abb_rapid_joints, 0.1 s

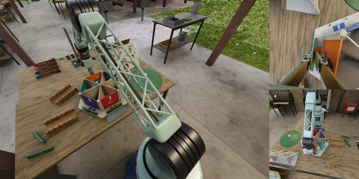R joints 0 61 72 1 51 90, 978 6 99, -6 1 -100, -100 0 6, 11. Torso joints 160. Base. Camera 43 162 848, 53 -40 -74, -61 -80 0
MoveAbsJ [-0.2,61.2,71.5,0.6,50.5,89.7], vmax, fine, tool0;
g_MoveTo 10.5;
Set_torso [160.4];
Set_base [0.0,0.0,0.0];

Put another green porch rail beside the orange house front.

MoveAbsJ [-0.3,61.4,71.4,0.6,50.4,90.3], vmax, fine, tool0;
g_MoveTo 0.4;
Set_base [0.0,0.2,0.0];
